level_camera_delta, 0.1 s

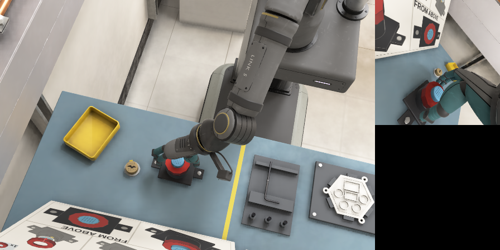R -2 884 311, 0 100 0, -100 0 6, 70, tips 12 -2 104, 17 80 105, 3 79 105. Base. Camera 929, 2 91 42, 100 -2 0

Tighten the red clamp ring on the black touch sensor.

R501500501500429500499t501501500i500500500m500500500 B500500500
